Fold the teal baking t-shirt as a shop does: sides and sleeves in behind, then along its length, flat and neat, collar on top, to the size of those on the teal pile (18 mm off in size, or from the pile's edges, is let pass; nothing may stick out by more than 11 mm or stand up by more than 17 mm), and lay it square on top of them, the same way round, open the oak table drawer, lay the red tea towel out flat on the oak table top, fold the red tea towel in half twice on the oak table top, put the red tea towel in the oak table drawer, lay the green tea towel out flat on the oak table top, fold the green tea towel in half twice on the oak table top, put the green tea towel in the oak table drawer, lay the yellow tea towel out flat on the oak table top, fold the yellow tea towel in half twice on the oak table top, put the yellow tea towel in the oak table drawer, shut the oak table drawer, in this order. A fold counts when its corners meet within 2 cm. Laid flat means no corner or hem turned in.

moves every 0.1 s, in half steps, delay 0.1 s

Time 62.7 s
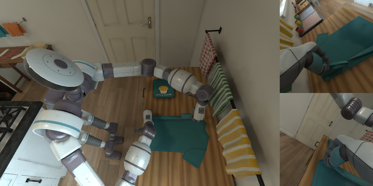C554 R485761375503592540509460591000t517555651i526566654m505568653e432723231 L572746363503594533508467594000t521447651i532432654m506435652e493686443

R498508484510500499500m502490495 L496522455510500499500e508494450
R500508486510500499500 L495524456510500499500
R500508486510500499500 L497524460511500498500
R499510487510500499500 L496528462511500498500
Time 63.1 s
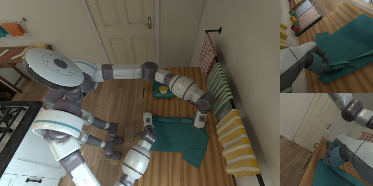C554 R485763373504588547508453588000t517555651i526566654m506568653e426725228 L572751353503592540508460591000t521447651i532432654m506435652e495685432

R500510488511500498500 L497528465511500498500
R498512489510500499500 L497530467511500498500
R498510489510500499500 L497534467513502499500
R499510490510500499500 L496538469513502499500
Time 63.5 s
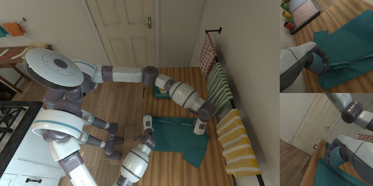C554 R485765370505585553508447584000t517554651i526566654m506568653e420728227 L571757346504588548507452588000t521446651i532432654m506435652e495686421

R501512491510500499500 L497540472511500498500
R500514493510500499500 L498538477511500498500
R499512494507500500500 L499536480510500499500
R499508494506500499500e488508500 L498528484507500500500
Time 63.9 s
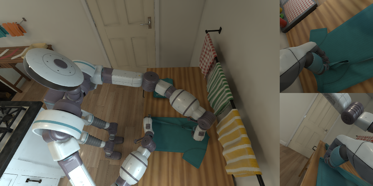C554 R484767368505580559507441580000t517554651i526566654m506568654e414733228 L570765341505583555507445583000t521446651i532432654m506435652e495688409

R500506496 L499520490506500499500
R500504500502500501500
L499502497
hold
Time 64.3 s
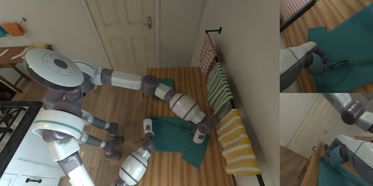C554 R484768368505579561507439579000t517554651i526566654m506568654e412735228 L570769339505581558507442581000t521446651i532432654m506435652e494690403

Rt508529486
L500500500
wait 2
R500500496503500499500 L499502497
R500502493504500498500 L500504493503500499500
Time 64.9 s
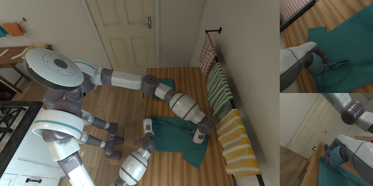C554 R484768368505579561507439579000t517554651i526566654m506568654e412735228 L570769339505582558507442581000t521446651i532432654m506435652e494690403

R498506489506500499500 L499506487507500500500
R498506484507500500500 L498506484510500499500
R499506483510500499500 L498506484510500499500
R500506486510502499500 L500506486508500498500
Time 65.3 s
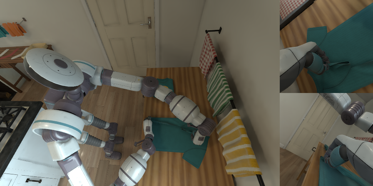C554 R484769366505577564507436576000t517554651i526566654m506568654e408737228 L570770337505579561507439579000t521446651i532432654m506435652e493690398

R499506487509500501500 L500506486508500498500
R498504489507500500500 L498506489508500498500
R500504493506500499500 L498504489
R499504494 L499504494504500500500
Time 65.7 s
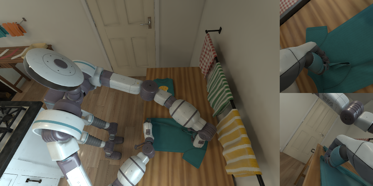C554 R484770363506572569507430571000t517554651i526566654m506568654e402741229 L570771334506575566506434575000t521446651i532432654m506435652e491690389

L499502497
R501500498
hold
hold
